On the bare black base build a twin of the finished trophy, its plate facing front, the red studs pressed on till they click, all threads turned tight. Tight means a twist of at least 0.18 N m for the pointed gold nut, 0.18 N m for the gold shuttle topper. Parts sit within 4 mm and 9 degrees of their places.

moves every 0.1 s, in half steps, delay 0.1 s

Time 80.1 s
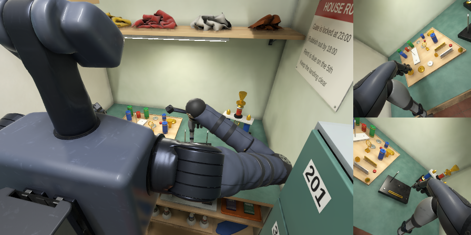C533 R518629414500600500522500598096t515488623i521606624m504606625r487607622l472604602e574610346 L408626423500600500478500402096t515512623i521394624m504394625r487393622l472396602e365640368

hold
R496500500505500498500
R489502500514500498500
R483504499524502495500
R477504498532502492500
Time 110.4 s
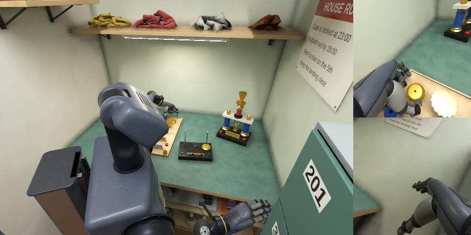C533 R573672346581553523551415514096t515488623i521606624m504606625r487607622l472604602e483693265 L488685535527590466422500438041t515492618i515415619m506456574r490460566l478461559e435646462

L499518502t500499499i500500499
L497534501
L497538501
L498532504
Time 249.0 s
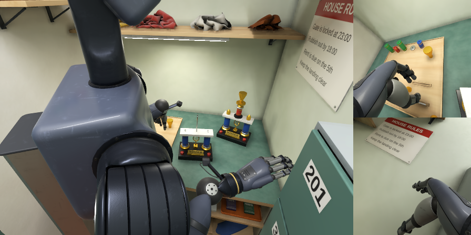C533 R574615346581553523552415514096t515488623i521606624m504606625r487607622l472604602e483635264 L472660471508600501544498410033t515477624i524429626m506429625r490460566l478461560e415626398

L412544520498474510500e464478502
L429558517499478508500e475484502
L450570513499484506500e494498493
L473564507498492504500e506504492
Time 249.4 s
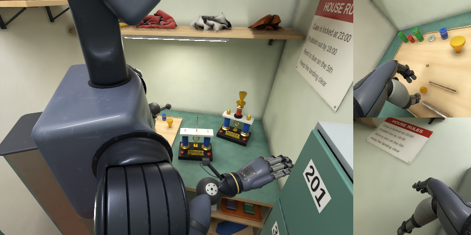C533 R573615346581553523551415514096t515488623i521606624m504606625r487607622l472604602e483635264 L454672475501600500560499420033t515478624i524429626m506429625r490460566l478461560e410624398

L490546502499496502500e507504494
L498526499
L498514499
hold
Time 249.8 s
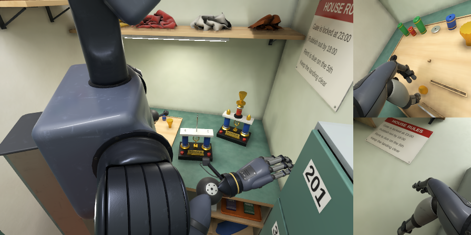C533 R574615346581553523552416514096t515488623i521606624m504606625r487607622l472604602e483635264 L452680475500600500562500421033t515478624i524429626m506429625r490460566l478461560e411624397

hold
hold
L503520499
L503542499e501500507
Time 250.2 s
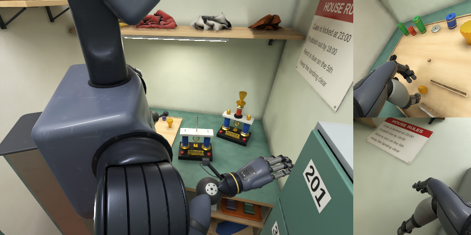C533 R573615346581553523551415514096t515488623i521606624m504606625r487607622l472604602e483635264 L452681476500600500562500421033t515478624i524429626m506429625r490460566l478461560e412625397

L500548500e500500511
L497542501
L500534500
L501524498
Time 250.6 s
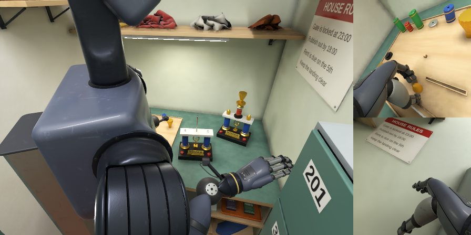C533 R573615346581553523551416514096t515488623i521606624m504606625r487607622l472604602e483635265 L452691476500600500562500421033t515478624i524429626m506429625r490460566l478461560e413625398

L501512498
hold
hold
Lt500496500i500505500m500504500
Lt500495500i500506500m500505500
